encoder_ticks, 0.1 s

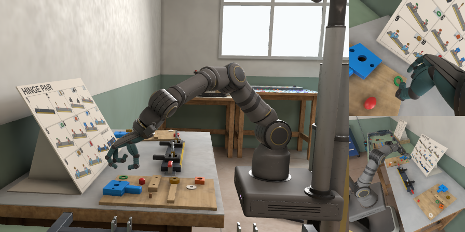R joints -13 36 39 78 -60 56 81, 534 307 31, 2 9 -100, 98 -18 0, 18, tips 14 18 90, 14 61 92, 5 36 62. Torso joints 402. Base. Camera 336 1143 327, 7 -98 -17, -100 -7 2
1903,2463,2488,2939,1365,2685,2970,18,14,18,90,14,61,92,5,36,62,402,0,0,2048

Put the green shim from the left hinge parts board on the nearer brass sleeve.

1901,2469,2482,2946,1358,2672,2982,19,14,18,90,14,61,92,5,36,61,402,0,0,2048
